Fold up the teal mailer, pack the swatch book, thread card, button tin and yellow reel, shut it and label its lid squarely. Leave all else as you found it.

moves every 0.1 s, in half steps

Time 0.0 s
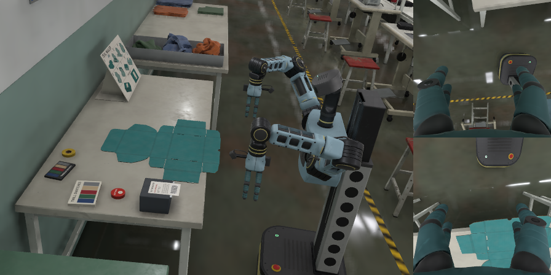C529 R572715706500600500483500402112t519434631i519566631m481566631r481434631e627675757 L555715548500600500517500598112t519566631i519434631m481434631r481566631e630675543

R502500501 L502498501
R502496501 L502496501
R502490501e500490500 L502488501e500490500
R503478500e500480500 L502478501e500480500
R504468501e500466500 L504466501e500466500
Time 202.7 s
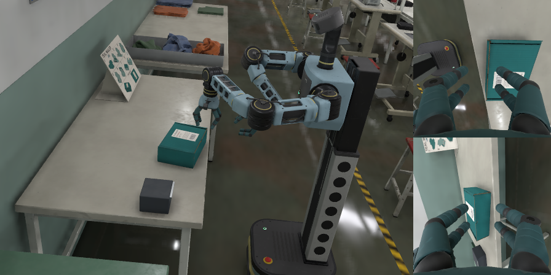C529 R558729688414546521545589489046t519469631i519531631m481531631r481469631e565657723 L516709650496600501403496524047t518532631i519469631m481468631r481532631e559665588

hold
hold
hold
hold
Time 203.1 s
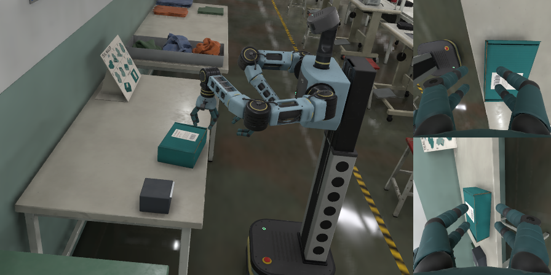C529 R556729688414547521546588489046t519469631i519531631m481531631r481469631e564657723 L513710651497600501403497524047t518532631i519469631m481468631r481532631e559665588

hold
hold
hold
hold
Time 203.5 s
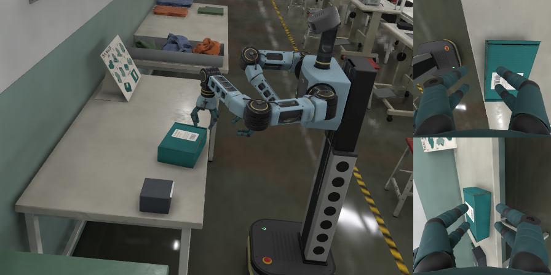C529 R556729688414547521546588489046t519469631i519531631m481531631r481469631e564657723 L514709651497600501403497524047t518532631i519469631m481468631r481532631e559665588

hold
hold
hold
hold
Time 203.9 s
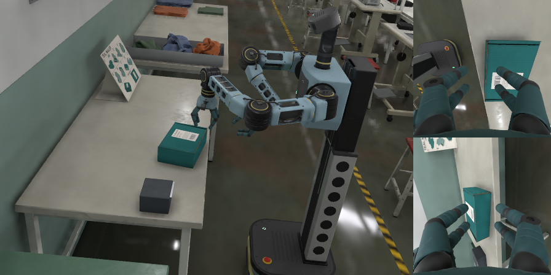C529 R556729688414547521546588489046t519469631i519531631m481531631r481469631e564657722 L514709650497600501403497524047t518532631i519469631m481468631r481532631e559665588

hold
hold
hold
hold
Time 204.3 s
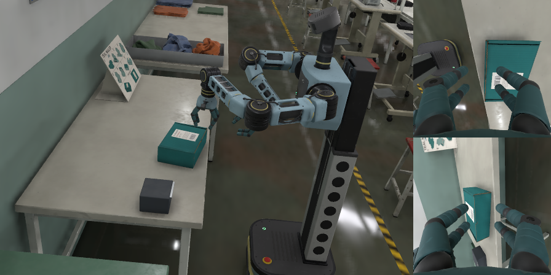C529 R556729688414547521546588489046t519469631i519531631m481531631r481469631e564657723 L514709651497600501403497524047t518532631i519469631m481468631r481532631e559665588

hold
hold
hold
hold
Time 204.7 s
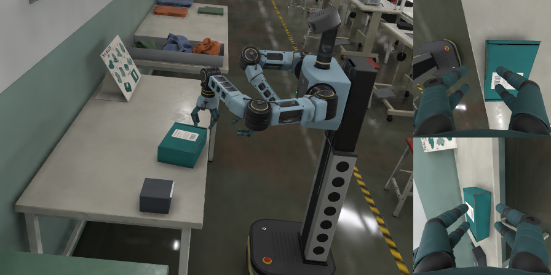C529 R556729688414547521546588489046t519469631i519531631m481531631r481469631e564657723 L514709650497600501403497524047t518532631i519469631m481468631r481532631e559665588

done
